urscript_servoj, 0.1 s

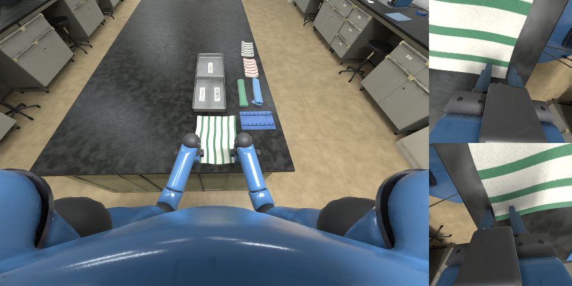R joints -14 1 106 0 -105 -77, 433 -129 793, 2 0 -100, 100 1 2, 38. L joints -18 2 105 0 -105 -72, 431 102 793, 3 0 -100, -100 0 -3, 38. Torso joints 660. Base. Head 0 60. Camera 97 0 1569, 50 0 -87, 0 -100 0
servoj([-0.2440, 0.0166, 1.8427, -0.0058, -1.8368, -1.3373]) # right
rq_move(151) # right
servoj([-0.3173, 0.0308, 1.8255, -0.0081, -1.8306, -1.2516]) # left
rq_move(151) # left
set_torso([0.660])
set_base([0.000, 0.000, 0.0000])
set_head([0.0007, 1.0458])

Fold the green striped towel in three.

servoj([-0.2439, 0.0158, 1.8403, -0.0057, -1.8340, -1.3374]) # right
servoj([-0.3166, 0.0323, 1.8185, -0.0065, -1.8303, -1.2518]) # left
set_base([0.000, 0.000, 0.0003])
